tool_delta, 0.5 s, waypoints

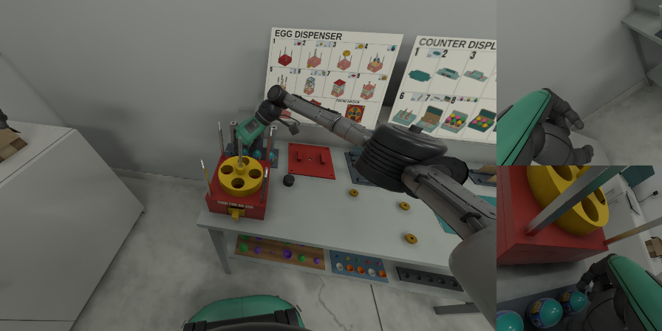R -5 453 468, -14 97 21, -81 1 -59, 27, tips 15 17 124, 15 75 125, 6 44 75, -10 41 66, -21 39 60. L -481 207 269, 0 100 0, -15 0 -99, 13, tips 15 -27 124, 15 -67 126, 6 -43 74, -10 -40 66, -21 -39 60. Base. Head -6 41. Camera 1296, 1 75 66, 100 -1 0

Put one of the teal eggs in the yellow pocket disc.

R500499499499501499488t500507500i500491500m500500500r500499500l499500499 L501500500500500500501t500500500i500500500m500500500r500500500l500500500 B500500500 E501500
